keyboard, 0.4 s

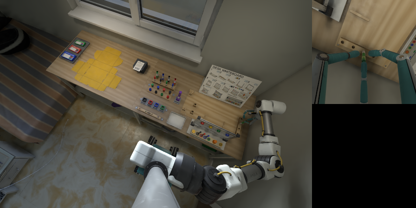R 722 1086 286, -1 100 0, 49 0 87, 25, tips 0 -19 199, 17 9 200, -16 9 200. Base. Camera 1252, -1 93 36, 100 1 0

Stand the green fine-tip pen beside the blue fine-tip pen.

> d19 f32 w1
